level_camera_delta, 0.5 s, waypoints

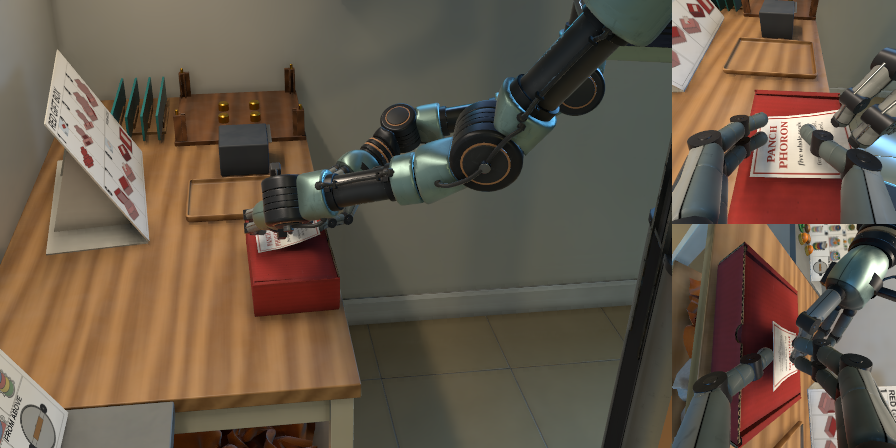R -33 726 1292, -67 48 -57, -52 -85 -11, 21, tips 0 -20 145, 12 19 147, -12 18 146. L -106 732 1276, -13 61 78, 99 2 15, 34, tips 0 26 146, 12 -25 146, -12 -25 147. Base. Camera 834, 0 50 87, 100 0 0

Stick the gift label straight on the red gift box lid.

R500501500500500499501t500500500i500500500m500500500 L505514501500500502499t500501500i500500500m500500500 B500500500
